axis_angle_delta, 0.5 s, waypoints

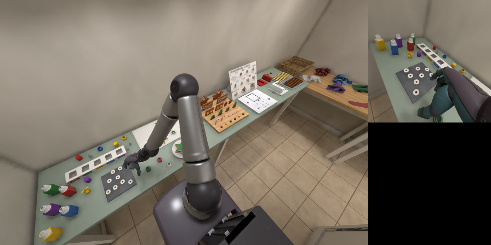R 404 212 140, -20 31 -93, 84 54 0, 55, tips 15 -1 124, 15 94 125, 7 43 74, -10 40 66, -21 39 60. Base. Camera 8 111 890, 55 -36 -76, -55 -84 0

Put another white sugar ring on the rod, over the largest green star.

position: -0.5 5.4 -8.6; rotation: -0.06 -0.03 1.00 4.0; gripper: 5.5; thumb: 0.0 0.0 0.0; middle: 0.0 0.0 -0.1; ring: 0.0 0.0 0.0; little: 0.0 0.0 0.0
base: 0.0 0.0 0.0
